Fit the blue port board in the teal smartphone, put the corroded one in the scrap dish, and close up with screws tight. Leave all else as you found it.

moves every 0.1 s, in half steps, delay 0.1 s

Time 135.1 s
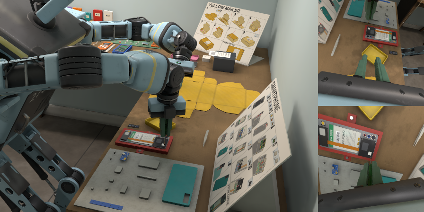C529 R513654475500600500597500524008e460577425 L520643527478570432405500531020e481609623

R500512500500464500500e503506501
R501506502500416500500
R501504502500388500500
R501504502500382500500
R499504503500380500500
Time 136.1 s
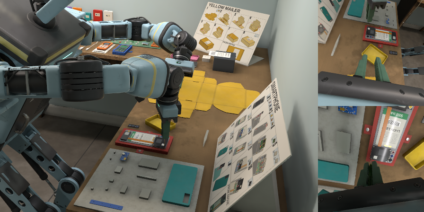C529 R513656475500600499469501595008e461584422 L520643527478570432405500531020e481609623

R498504501501380502500
R498504501498382501500e501512497
R498504501500382500500
R500504500501380502500
R500504500499380503500
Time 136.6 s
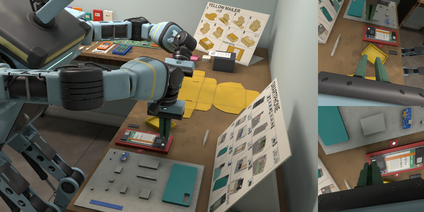C529 R513656475501600500401501514008e461588420 L520643527478570432405500531020e481608623

R498504501498380501500e503508501
R498504501500380500500
R500504500501380502500
R500504500501382502500
R500504500500386500500e499506496
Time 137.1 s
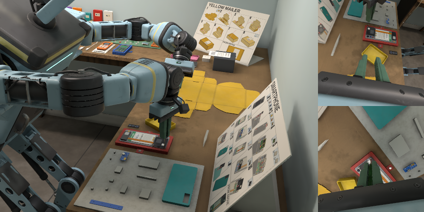C529 R513656475500600500445500417008e461591420 L520643527478570432405500531020e481609623

R500498500500414500500
R500490500500460500500
R500488500500520500500
R500492500500576500500
R498498501500604500500
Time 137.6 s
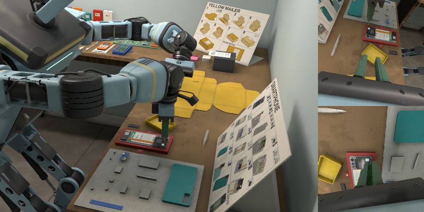C529 R513654475500600500493500400008e461591419 L520643527478570433405500531020e481608623

R501500502500612500500e499486503
R501500502500614500500
R503498501500616500500
R500498500502618499500
R500500500502618499500
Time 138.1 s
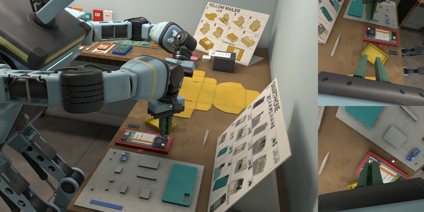C529 R513654475499600500410499456008e461588420 L520643527478570432405500531020e481609623

R502500499500618500500e499484504 Le500500500
R502500499500620500500
R502500499499620498500
R500502500500618500500
R500500500500618500500e498482507
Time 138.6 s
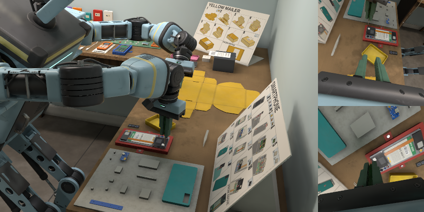C529 R513654475500600500422500562008e461585421 L520643527478570432405500531020e481609623

R502498499500618500500
R499500498500618500500
R499500498500618500500
R499500498500618500500e496478508
R499500498499620498500
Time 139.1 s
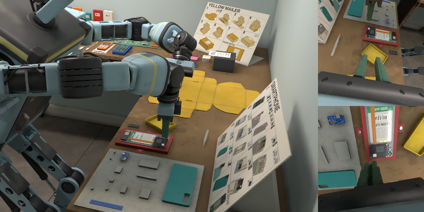C529 R513654475499600500522500598008e461581423 L520643527478570432405500531020e481609623

R500500500499620498500
R500500500502618499500
R499500498502596499500
R499500498500550500500
hold
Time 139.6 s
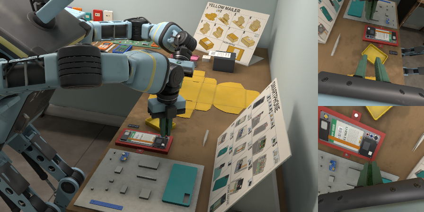C529 R513654475500600500596500529008e460576425 L520643527478570432405500531020e481609623

hold
hold
R500502500
R501506502
R501510502
R500512500500492500500
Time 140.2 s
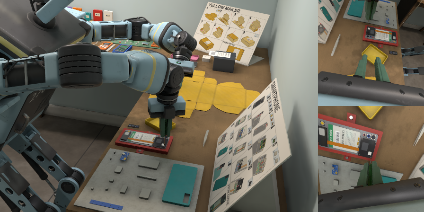C529 R513654475500600500597500523008e460576425 L520643527478570432405500531020e481609623

R498508501500450500500e501506497
R498504501500406500500e503510497
R499504503501386502500
R501504502499380503500
R500504500501380502500
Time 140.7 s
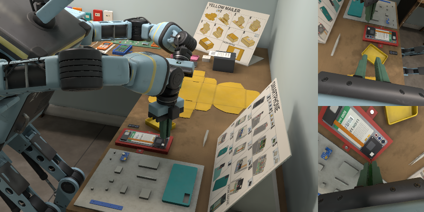C529 R513656475500600500568500573008e460579424 L520643527478570433405500531020e481609623

R498504501500380500500
R498504501500380500500
R498504501500380500500e502514495
R500504500501380502500
R498504501501380502500
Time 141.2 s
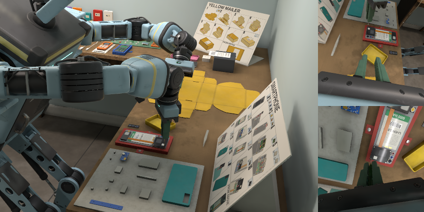C529 R513656475500600500464500593008e461584422 L520642527478570432405500531020e481608623

R498504501500382500500
R498504501500382500500
R498504501498380501500e502512499
R498504501499380503500
R500504500501380502500
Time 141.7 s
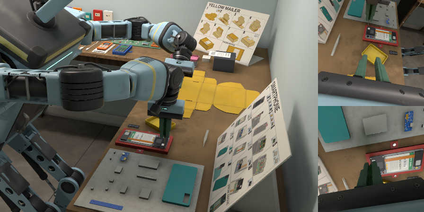C529 R513656475500600500400500508008e461587420 L520643527478570433405500531020e481608623

R500504500501380502500
R500504500500382500500e502508499
R500504500500382500500 Le502494499
R500504500500384500500
R500502500500390500500
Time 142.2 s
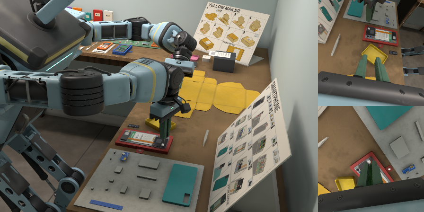C529 R513656475500600500459500409008e461591420 L520642527478570432405500531020e481608623

R500496500500428500500
R500488500500478500500
R500488500500538500500
R499494503500588500500e499484504
R499500503500610500500
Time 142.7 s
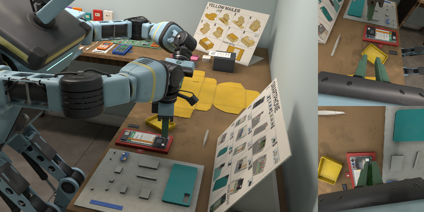C529 R513654475500600500488500401008e461591419 L520643527478570432405500531020e481608623

R500500500500612500500
R502500499502614499500
R502498499502616499500
R500500500500618500500e498482505
R500500500500620500500
